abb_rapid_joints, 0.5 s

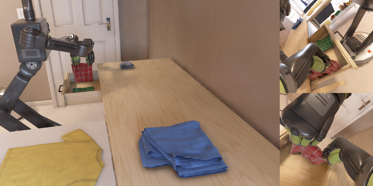R joints 69 -16 -91 69 73 -50 -6, 351 282 827, 0 0 -100, 0 100 0, 0, tips 16 36 124, 22 49 125, 3 49 126, -13 47 122, -28 49 109. L joints -22 48 20 130 -90 94 115, 235 281 832, -1 -1 -100, 0 100 -1, 0, tips 15 -33 124, 21 -47 124, 2 -47 125, -12 -47 122, -27 -49 109. Torso joints 393. Base. Camera 364 -1709 1423, 19 89 -41, 98 -22 -2
T_ROB_R: MoveAbsJ [69.4,-15.8,-91.0,68.5,73.4,-50.4,-6.2], vmax, fine, tool0;
T_ROB_R: g_MoveTo 0.0;
T_ROB_R: Set_thumb [15.7,35.9,123.8];
T_ROB_R: Set_index [22.0,49.4,125.4];
T_ROB_R: Set_middle [2.9,48.8,126.2];
T_ROB_R: Set_ring [-12.7,47.2,122.0];
T_ROB_R: Set_little [-27.7,48.7,109.2];
T_ROB_L: MoveAbsJ [-22.5,47.6,19.8,129.8,-90.5,93.6,115.4], vmax, fine, tool0;
T_ROB_L: g_MoveTo 0.0;
T_ROB_L: Set_thumb [15.1,-33.3,123.6];
T_ROB_L: Set_index [21.0,-46.6,124.4];
T_ROB_L: Set_middle [2.4,-46.5,124.9];
T_ROB_L: Set_ring [-12.2,-47.3,121.8];
T_ROB_L: Set_little [-27.2,-49.2,109.2];
Set_torso [392.8];
Set_base [0.0,0.0,0.0];

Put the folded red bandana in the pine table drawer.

T_ROB_R: MoveAbsJ [67.8,-8.9,-91.5,76.2,71.2,-47.2,-4.9], vmax, fine, tool0;
T_ROB_R: g_MoveTo 0.5;
T_ROB_R: Set_thumb [19.3,70.8,106.7];
T_ROB_R: Set_index [18.0,28.1,114.9];
T_ROB_R: Set_middle [4.9,36.7,120.0];
T_ROB_R: Set_ring [-12.7,47.6,122.0];
T_ROB_R: Set_little [-27.7,49.6,109.2];
T_ROB_L: MoveAbsJ [-18.4,47.6,10.5,133.5,-97.8,91.6,121.9], vmax, fine, tool0;
T_ROB_L: Set_thumb [19.1,-67.7,107.4];
T_ROB_L: Set_index [18.8,-27.9,114.7];
T_ROB_L: Set_middle [5.6,-36.6,119.1];
T_ROB_L: Set_ring [-12.2,-47.6,121.8];
T_ROB_L: Set_little [-27.2,-49.9,109.2];
Set_base [-0.1,0.0,0.0];
